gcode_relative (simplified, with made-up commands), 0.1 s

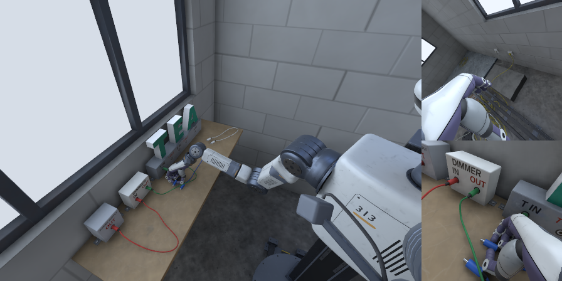R 286 -675 797, 30 27 -91, 64 -77 -2, 4, tips 18 32 107, 18 60 108, 7 43 75, -10 40 66, -22 40 59. L 451 -12 1244, 0 0 -100, -100 0 0, 96, tips 15 12 123, 21 -106 124, 4 -106 125, -13 -107 122, -28 -104 102. Base. Camera 517 -78 1593, -47 -61 -64, -79 61 0

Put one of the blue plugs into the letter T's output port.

T1 G91 G1 X0.0 Y0.0 Z0.0 A0.0 B0.0 C0.0 S0.4
T1 M100 (thumb) 0.1 1.5 0.1
T1 M100 (index) -0.8 -1.1 -0.1
